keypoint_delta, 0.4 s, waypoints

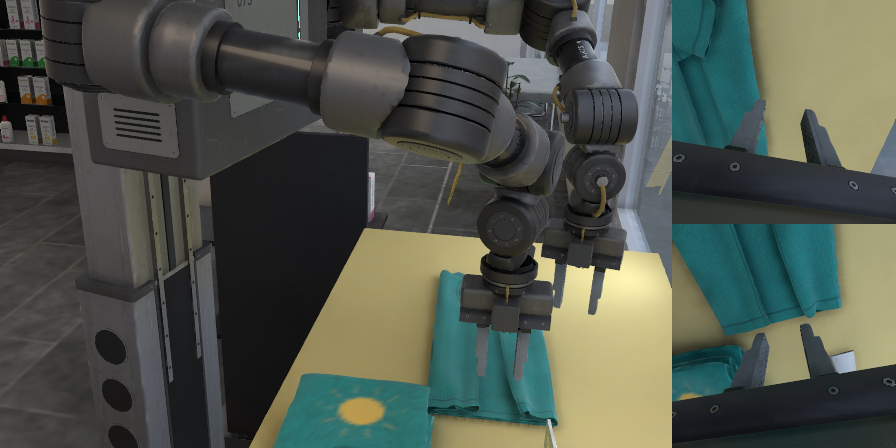R 212 552 850, 0 100 0, 98 0 -22, 36. L 360 546 1019, -1 100 0, 91 1 -42, 40. Base. Camera 1432, 0 38 93, 100 0 0

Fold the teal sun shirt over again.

R507500512499499498499499501 L501499512501501502500501500 B500500496
